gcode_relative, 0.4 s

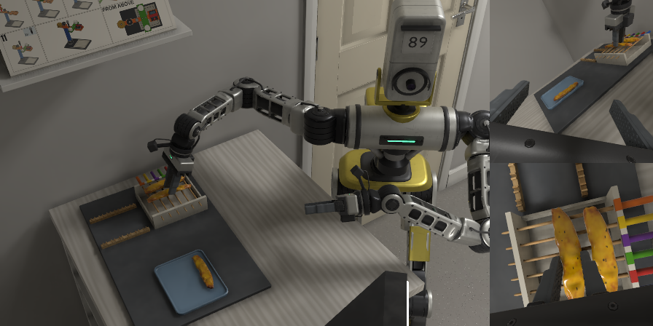R 151 -659 77, 20 -31 -93, -83 -56 0, 25. L 316 -245 166, 10 -99 -12, -77 -1 -64, 110. Base. Camera 1476 -255 1258, -77 -10 -63, -10 99 -4

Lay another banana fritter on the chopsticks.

T1 G91 G1 X-0.5 Y-0.1 Z-5.7 A-0.1 B-0.1 C-0.3 S24.8
